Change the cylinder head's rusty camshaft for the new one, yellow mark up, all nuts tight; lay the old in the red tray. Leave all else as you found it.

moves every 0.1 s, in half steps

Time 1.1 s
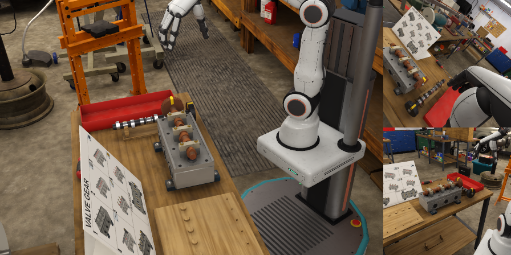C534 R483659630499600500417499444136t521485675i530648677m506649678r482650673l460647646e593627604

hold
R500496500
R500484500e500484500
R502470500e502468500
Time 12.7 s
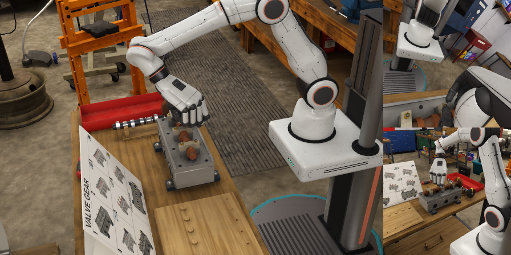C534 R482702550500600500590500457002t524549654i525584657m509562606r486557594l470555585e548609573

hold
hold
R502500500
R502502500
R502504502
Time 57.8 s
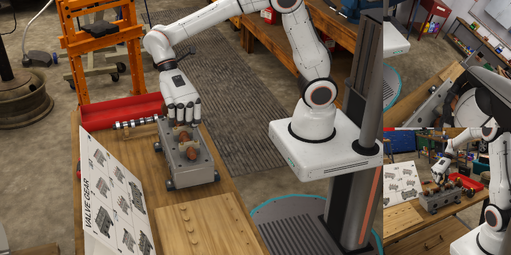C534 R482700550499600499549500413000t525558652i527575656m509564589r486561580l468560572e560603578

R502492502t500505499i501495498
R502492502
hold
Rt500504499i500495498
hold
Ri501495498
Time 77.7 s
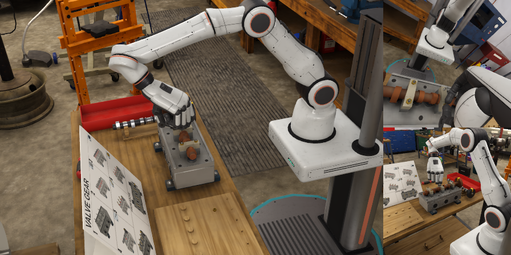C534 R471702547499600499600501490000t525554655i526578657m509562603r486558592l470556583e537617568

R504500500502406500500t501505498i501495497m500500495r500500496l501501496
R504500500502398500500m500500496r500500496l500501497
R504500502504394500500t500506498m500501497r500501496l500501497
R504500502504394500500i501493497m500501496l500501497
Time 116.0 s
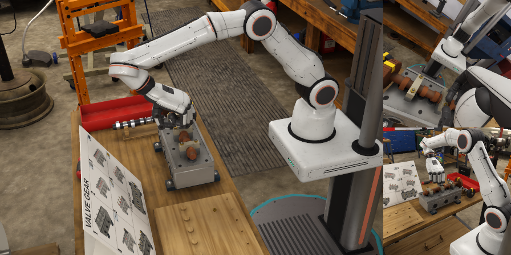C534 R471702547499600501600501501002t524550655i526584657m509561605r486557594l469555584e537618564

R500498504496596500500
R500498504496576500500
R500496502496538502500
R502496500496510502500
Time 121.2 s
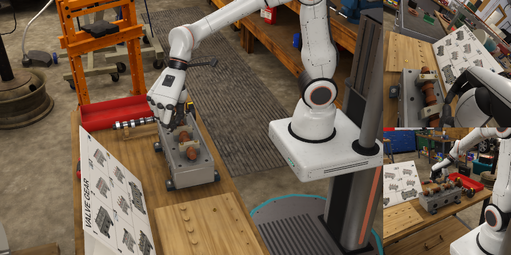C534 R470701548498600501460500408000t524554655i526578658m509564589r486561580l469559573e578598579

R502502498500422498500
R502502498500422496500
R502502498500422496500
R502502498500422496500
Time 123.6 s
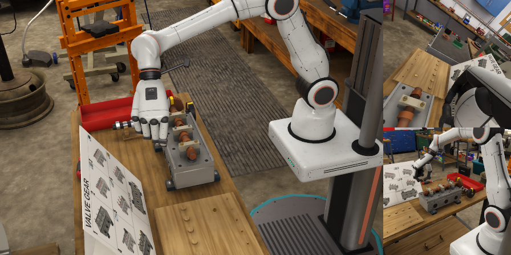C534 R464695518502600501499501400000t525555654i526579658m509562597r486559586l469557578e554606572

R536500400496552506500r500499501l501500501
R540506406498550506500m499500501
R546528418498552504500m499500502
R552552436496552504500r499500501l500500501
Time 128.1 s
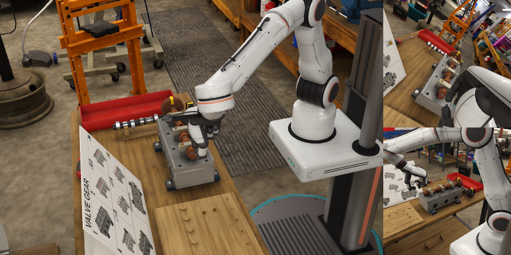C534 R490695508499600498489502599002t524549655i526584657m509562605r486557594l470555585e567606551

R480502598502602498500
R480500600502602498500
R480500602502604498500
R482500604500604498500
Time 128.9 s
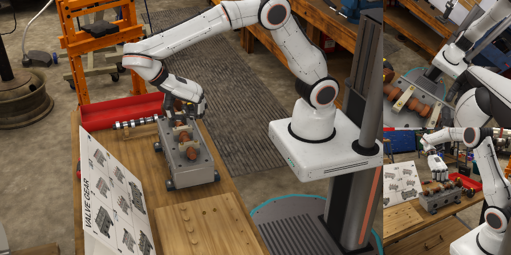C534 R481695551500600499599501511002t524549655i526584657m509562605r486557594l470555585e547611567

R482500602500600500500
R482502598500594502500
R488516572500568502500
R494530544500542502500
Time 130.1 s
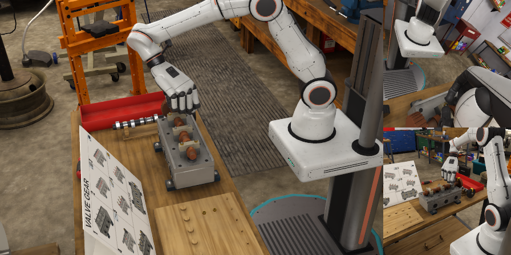C534 R476702573499600500580500440001t524550655i526583657m509562605r486557594l470555585e546610582

R502498500500494500500t500505500
R502498500500486500500t500504500i501494500
R502500500500476500500t500499499i500498499
R502500500500464500500t500502498i501496498m500500499r500500499l501500499
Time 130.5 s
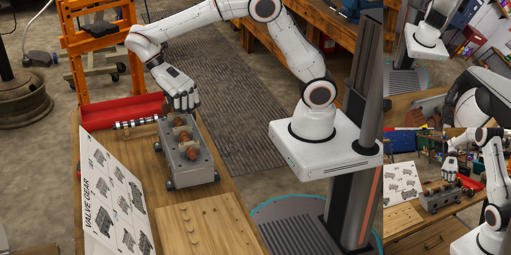C534 R476702572499600499587500451000t524553655i526579657m509562605r486557594l470555585e545611581

R502500500500448500500t500503497m500500497r500501497l501501497
R504498500502424500500i501496498m500500496r500500496l501500496
R504498500502404500500t501504498i501495497m500500496r500500496l500500496
R504500500502394498500m500500496r500500496l500500497
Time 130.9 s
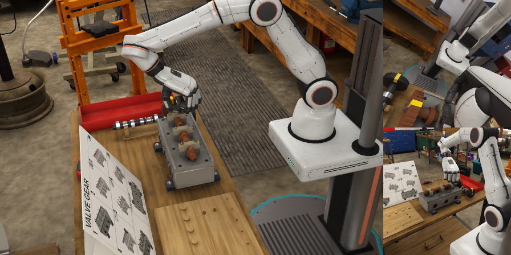C534 R477702572499600498599502511000t525554654i526579657m509562601r486557589l470556580e544611575

R504500502504392498500t501505498i501494497m500500496r500501496l500501497
R504500502504392500500t501506498m500500496l501501497
R504500502504394500500i501493497m500500496r500501497
R504500502502392500500t500507497i501492496m500501497r500501497l500501498
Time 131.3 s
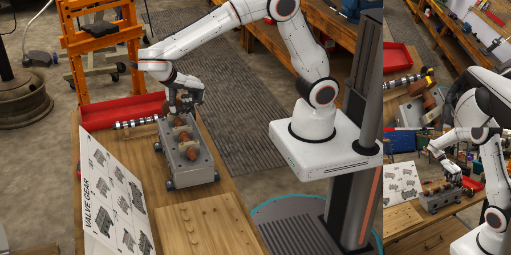C534 R478702573500600499560501580000t525554654i526579657m509562596r486558585l470557577e554606569

R502500502502392500500m500501497l500501498
R502500502502394500500t501508497i502491496m500501497r499501497l500501498
R502500502502396500500
R502500502502398502500t502509496i502490495m500501497r500501498l500501498
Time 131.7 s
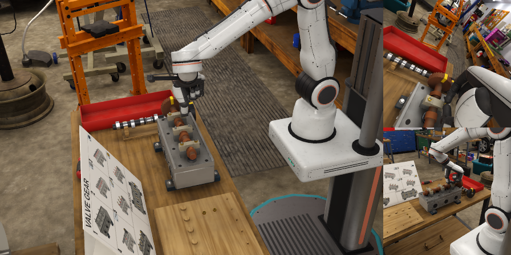C534 R478702574501600499485501599000t524554654i527579657m509563592r486559583l469558575e575599572

R500500502500402502500t501510495i501489494r500502498l500501498
R498500502500406502500
R498500504500410502500m500500498r499502498
R498498502500420502500
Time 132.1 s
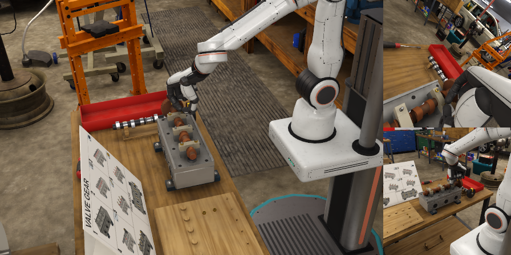C534 R477702574501600500424501565000t524554654i526579657m509564590r485561580l469559573e595597579

R498500502500428502500
R500500502498438502500
R500500502498446502500
R500500502500456502500
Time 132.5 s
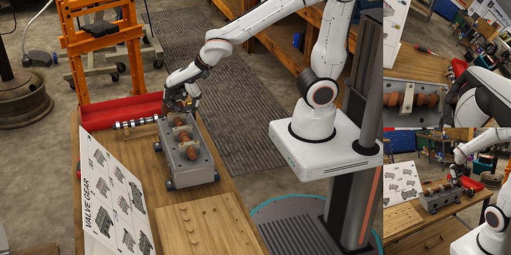C534 R477702574501600500403501526000t524554654i526578657m509564589r485561580l469559573e603597580

R500500500500462502500
R500500500498464502500
R500500500498466502500
R500500500500466502500
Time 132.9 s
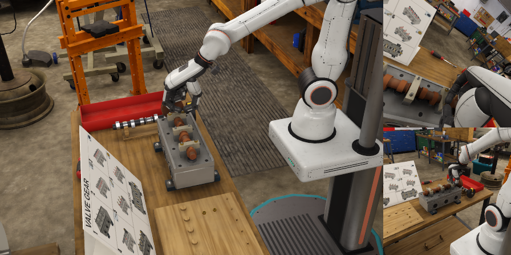C534 R477702574500600500400500498000t524554654i526579657m509564589r485561580l469559573e604598579

R500500500500466500500
R500500500498466500500
R500500500498464500500
R500500500500462500500
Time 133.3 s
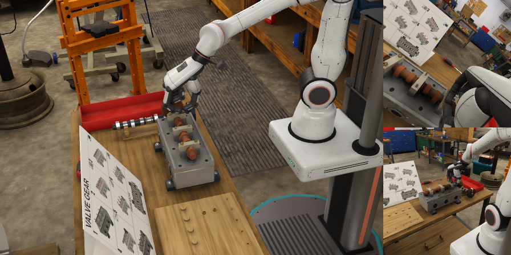C534 R476702574500600500404500471000t524554654i526578657m509564589r485561580l469559573e601597578

R500500500500458500500
R500500500498452500500
R500500500498446500500
R500502500500436500500
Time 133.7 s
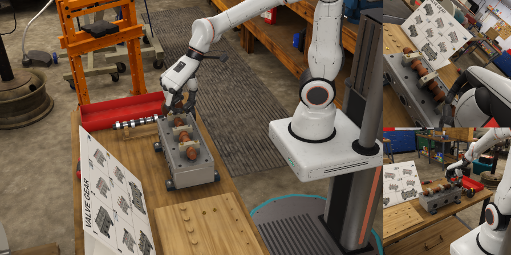C534 R476702574499600501422500437000t524554654i526579657m509564589r485561580l469559573e593597579

R500502500500428500500
R500502500500420498500
R500502498500408498500
R500502498500402498500
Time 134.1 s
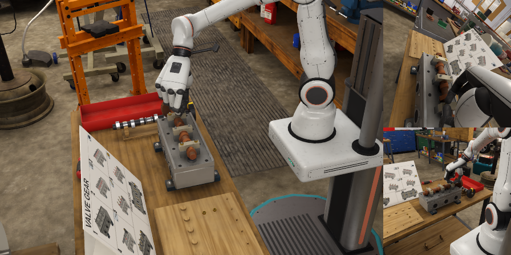C534 R476702573498600501477500403000t524554654i526578657m509564589r485561580l469559573e575599583

R502504498500398496500
R502504498500420496500
R502504500500462496500
hold
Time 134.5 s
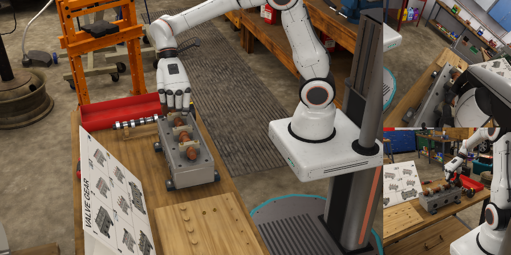C534 R476702573498600499523500403000t524553654i526578657m509564589r485561580l469559573e560603586

hold
R502498500500500500500
hold
Rt503511495i502490495r500500499l501500499
hold
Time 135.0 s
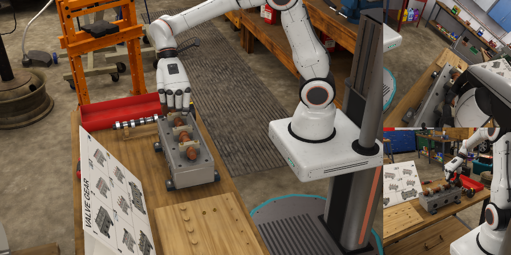C534 R476702573498600499523499403000t524553654i526578657m509564589r485561580l469559573e559604586

Rt502509496i501492496l500500499
R502500500502508498500t501504498i501497498l500500501
R502502502502518498500t499500500i500501500r500500501l500500501
R502502502500548500500t500499500
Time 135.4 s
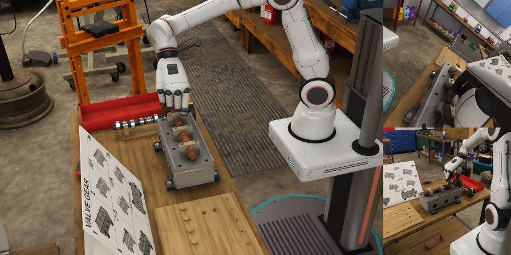C534 R476702573499600500516500401000t524553654i526578657m509564589r485561580l468559573e560603586

R502500504500580500500t500498500i500502500
R504496504500596502500t500497500i499503500
R504496504502598504500t500496500i499504500
R504496504502588504500t500498500i499504500m500499503r500499502l501499502
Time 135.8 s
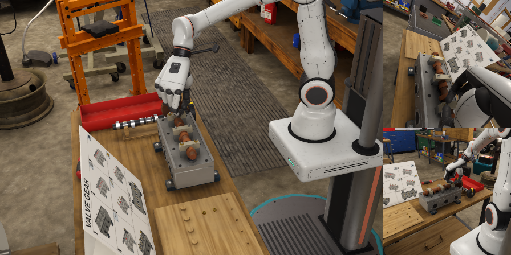C534 R476702574501600500452501412001t524550654i526581657m509564589r486561581l468559573e578598582

R502496502500582504500m500499508r500498506l501498505
R502496502500570506500i500501500m500499508r500498505l501497507
R504496500502560506500m500500509l501499505
R504498500504552504500m499501506r500497505l500501504
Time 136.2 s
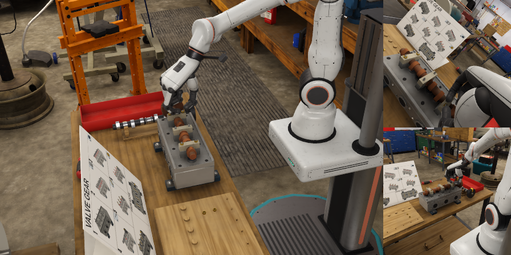C534 R476702574501600499413500450002t524550655i525584657m509562598r486559586l469556579e595597578

R502498500502546502500m499501505r500497505l501500502
R502498502502542502500m500500503l500500502
R502498502502538502500m500500503r500500503l501499502
R502500500502536502500r500501502
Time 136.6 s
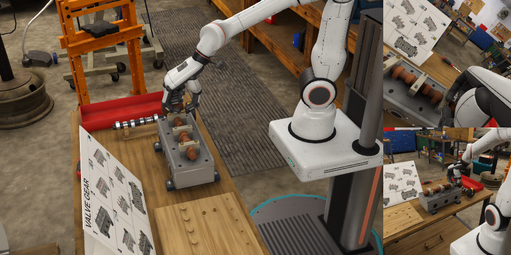C534 R477702574500600499402500481002t524550655i526584657m509562603r486556591l469557582e602597578

R500498500502534500500m500500502r500501502l501499502
R500498500502532500500m500499502r500501502
R500500502502532500500
R502500502502534500500
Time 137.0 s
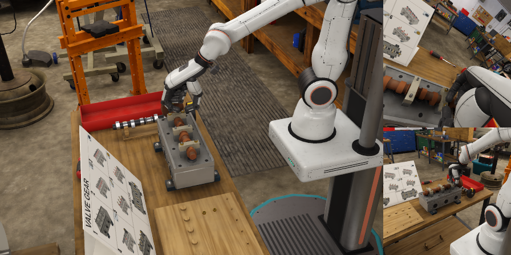C534 R477702574500600499400500507002t524550655i526584657m509562605r486557594l470556584e605598579

R502498500502536500500
R500496500502538500500
R500498500502542500500
R502500500502550500500
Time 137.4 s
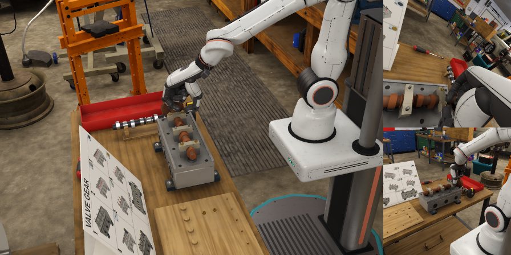C534 R477702574500600499407501536002t524550655i526584657m509562605r486557594l470556584e604597580

R502500500504560500500
R502500498504570498500
R502500496502578498500
R502502496502584498500
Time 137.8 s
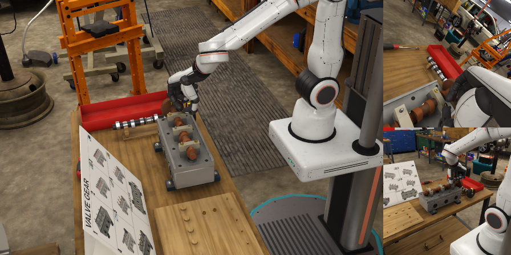C534 R478702574499600499437500578002t524550655i526584657m509562605r486557594l470556584e594597579

R502502498502588498500
R502502498500594496500
R502502496500598496500
R500504496500600496500
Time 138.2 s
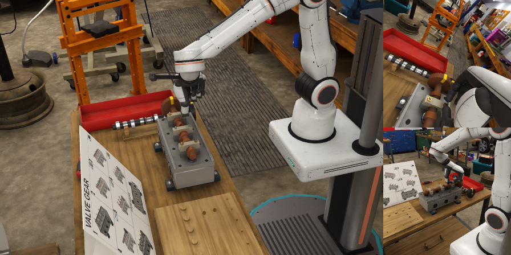C534 R478702573498600499503501600002t524550655i526584657m509562605r486557594l470556584e574599572

R498504498500604496500
R498502500498604496500
R500502498498604496500
R500500498498604498500
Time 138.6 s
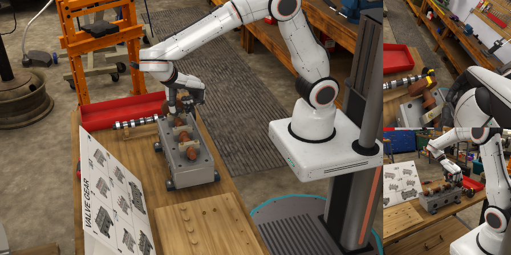C534 R477702573499600500573501568002t524550655i526584657m509562605r486557594l470556584e553607569

R498500500498604498500
R500500500496604498500
R500500500496602500500
R500500502496602500500
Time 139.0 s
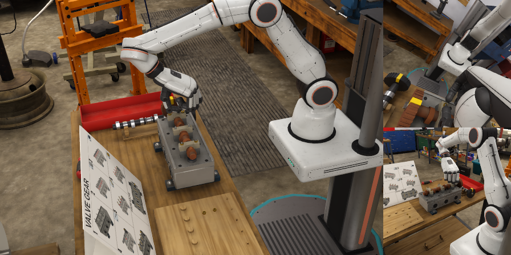C534 R477702572499600501600501496002t524550655i526584657m509562605r486557594l470556584e543612575

R498500504496602500500
R498500502496584502500
R502498500496544502500
hold
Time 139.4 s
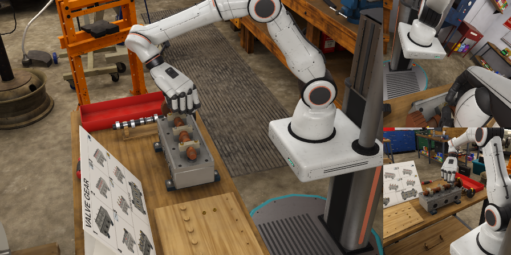C534 R476702572501600501581500441002t524550655i526584657m509562605r486557594l470556584e545611582

hold
hold
R502498500498500502500
Rt500504500i500495500
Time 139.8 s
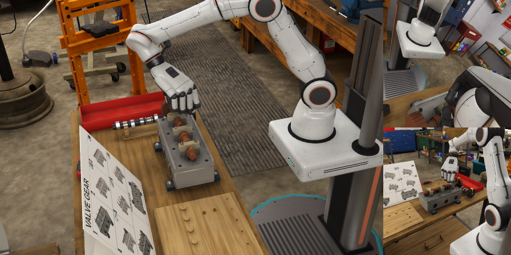C534 R476702572500600500581500441002t524550655i526584657m509562605r486557594l470556584e546611582

R502498500500496500500t500505500
R502498502500492500500i500494500
R502500500500486500500t501504500i501494500
R502500500500476500500t501498500i501494500
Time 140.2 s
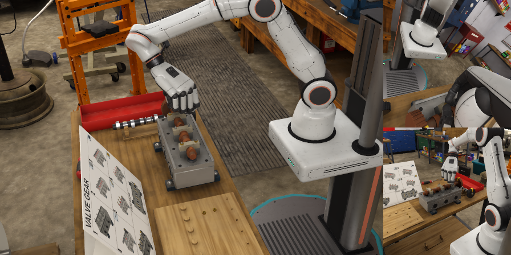C534 R476702572499600499583500444000t524554655i526580657m509561605r486557594l470556584e545611581

R502500500500464500500t501502499i501497498m500500499r500500499
R502500500500446500500t500503498i500497497m500500497r500501497l500500498
R502500502502420500500m500500496r500500496l500500497
R504500500502400500500t500504498i501496498m500500496r500500496l501500496
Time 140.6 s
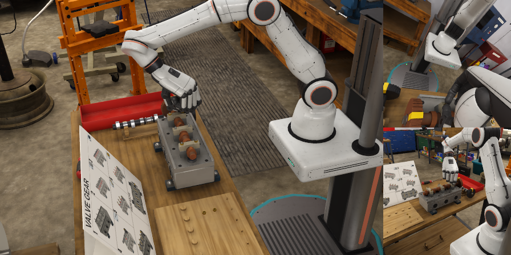C534 R477702572499600498599501485000t524553655i526578657m509562603r486557591l469556583e543612577

R504500500502394500500t501505498i501495498m500500496r500501496l501501497
R504500500502392500500i501494498m500500496l501501497
R504500502504392500500t501506497i501494497m500500496r500501497l500501497
R502500502504392500500i501493497m500501496r500501497l500501497
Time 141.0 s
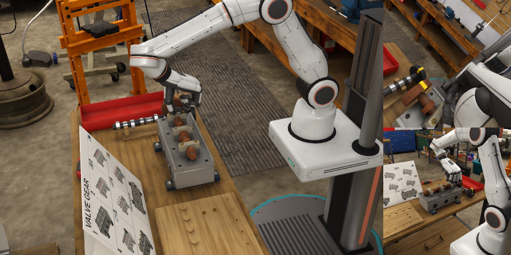C534 R477702572499600498585502553000t525554655i526578657m509562598r486558588l470557579e551608570

R502500502504392498500t500507497m500501497r500501497
R502500502502392500500i502492496m500501497r499501497l500501498
R502500502502394500500t501508496i502491496m500500497r499501497l500501498
R502500502502396500500
